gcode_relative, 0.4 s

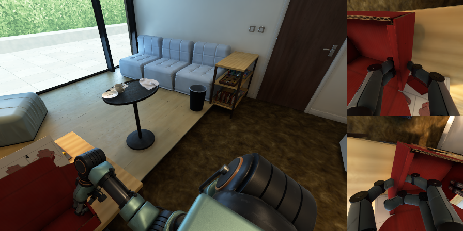R 544 -106 923, 13 34 -93, -25 92 31, 1, tips 0 -30 139, 12 -2 136, -12 -22 97. L 579 105 919, 28 -34 -90, 11 94 -32, 4, tips 0 11 145, 12 -10 147, -12 -11 146. Base. Head -54 36. Camera 105 -73 1562, 47 -66 -58, -81 -58 0

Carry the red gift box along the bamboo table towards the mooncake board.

T1 G91 G1 X0.0 Y0.6 Z0.1 A0.0 B0.0 C0.0 S0.0
T2 G91 G1 X0.0 Y0.6 Z-0.1 A0.0 B0.0 C0.0 S0.0
M100 (base) 0.3 -130.9 0.8
